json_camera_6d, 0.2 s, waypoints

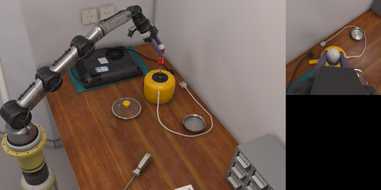R 90 -211 1539, 55 66 52, -26 72 -64, 33. Camera 1934, 3 -73 -69
{"arm": {"position": [0.090, -0.211, 1.539], "rotation": [0.796, -0.213, -0.567, -0.264, 0.721, -0.641], "gripper": 0.033}}

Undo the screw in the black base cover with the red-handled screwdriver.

{"arm": {"position": [0.090, -0.208, 1.541], "rotation": [0.792, -0.211, -0.573, -0.272, 0.718, -0.640], "gripper": 0.000}}
